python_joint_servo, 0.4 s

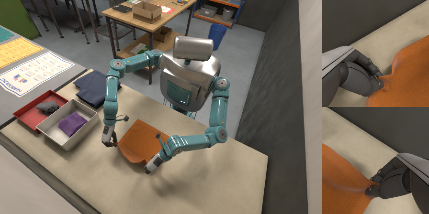R joints 113 23 -104 65 87 -49 48, 721 -101 863, -8 24 -97, 100 8 -6, 0, tips 16 40 126, 23 52 126, 5 48 125. L joints 83 25 -51 77 53 -74 44, 701 127 859, -6 -32 -95, -100 1 6, 1, tips 15 -41 123, 22 -58 125, 4 -57 125. Torso joints 157. Base. Camera 907 268 1684, -54 -29 -79, -55 83 7
right.servo_j([1.978, 0.396, -1.810, 1.142, 1.522, -0.856, 0.833])
right.gripper.move(0.000)
right.move_thumb(0.016, 0.040, 0.126)
right.move_index(0.023, 0.052, 0.126)
right.move_middle(0.005, 0.048, 0.125)
left.servo_j([1.446, 0.444, -0.888, 1.341, 0.919, -1.291, 0.776])
left.gripper.move(0.001)
left.move_thumb(0.015, -0.041, 0.123)
left.move_index(0.022, -0.058, 0.125)
left.move_middle(0.004, -0.057, 0.125)
torso.move(0.157)
base.move(0.000, 0.000, 0.000)

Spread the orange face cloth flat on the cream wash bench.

right.servo_j([2.055, 0.520, -1.842, 1.429, 1.346, -0.819, 1.034])
right.move_thumb(0.018, 0.068, 0.114)
right.move_index(0.019, 0.033, 0.118)
right.move_middle(0.005, 0.040, 0.121)
left.servo_j([1.425, 0.519, -0.878, 1.518, 0.937, -1.306, 0.731])
left.gripper.move(0.000)
left.move_thumb(0.018, -0.060, 0.115)
left.move_index(0.020, -0.043, 0.120)
left.move_middle(0.005, -0.050, 0.122)
